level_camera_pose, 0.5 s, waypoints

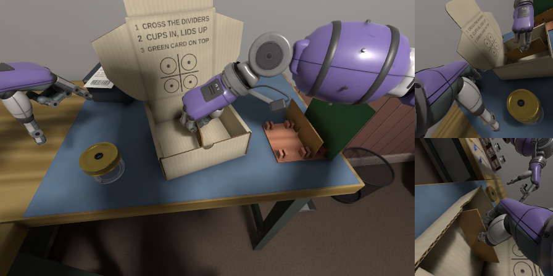R -26 320 328, -23 91 34, -91 -7 -41, 0, tips 16 40 124, 23 54 125, 8 51 125, -10 43 56. L -277 244 276, 4 98 21, -50 21 -84, 72, tips 15 12 123, 16 -105 124, 6 -43 75, -10 -40 66. Base. Camera 396, 0 75 67, 100 0 0
R494580332477591534409493459000t500500500i500500500m500500500r500500500 L431561319504598521450521416072t500500500i500500500m500500500r500500500 B500500500

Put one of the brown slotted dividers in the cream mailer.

R494585332467585542416494447000t499512496i500495499m498493497
